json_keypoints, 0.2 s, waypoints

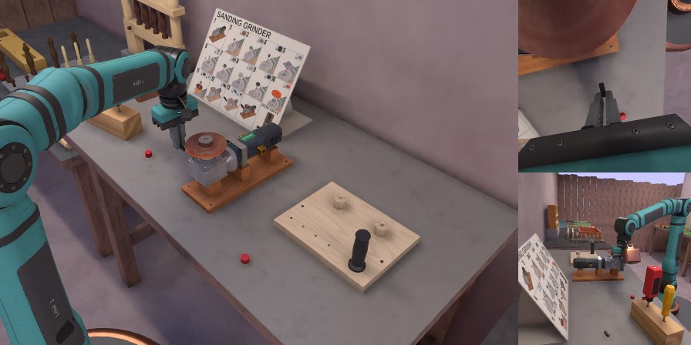R 333 487 100, -1 0 -100, -86 -51 0, 7. Base. Camera 341 -538 810, 16 76 -63, 98 -20 0
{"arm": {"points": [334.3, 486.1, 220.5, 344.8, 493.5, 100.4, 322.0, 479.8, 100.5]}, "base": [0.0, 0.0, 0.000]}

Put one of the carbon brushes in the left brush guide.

{"arm": {"points": [402.1, 493.5, 228.0, 410.7, 498.6, 108.0, 393.5, 488.3, 108.0]}, "base": [0.1, -0.1, 0.000]}
